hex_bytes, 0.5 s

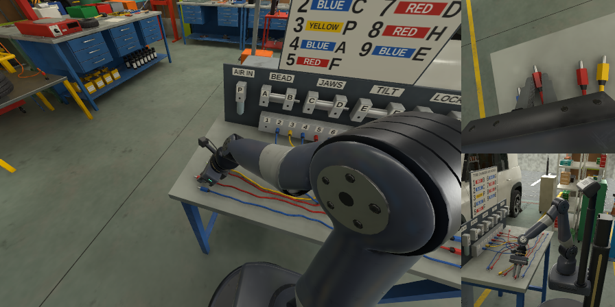R -103 513 367, -55 82 18, 31 0 95, 16. Base. Camera 531, 0 73 69, 100 0 0

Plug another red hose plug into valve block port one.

8F88CB58B69C7F69FEFFF800800800
